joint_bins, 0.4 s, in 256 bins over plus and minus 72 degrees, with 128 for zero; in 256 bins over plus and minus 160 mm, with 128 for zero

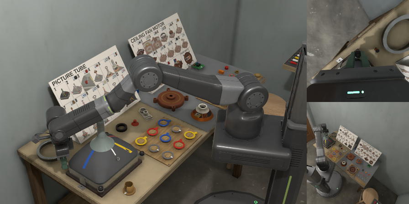R joints -27 76 36 0 68 -2, 732 271 56, 1 0 -100, 49 -87 0, 18. Torso joints 494. Base. Camera 152 1361 1198, 16 -80 -58, -98 -20 0

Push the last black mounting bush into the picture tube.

128 127 128 128 129 128 0 128 128 128 128
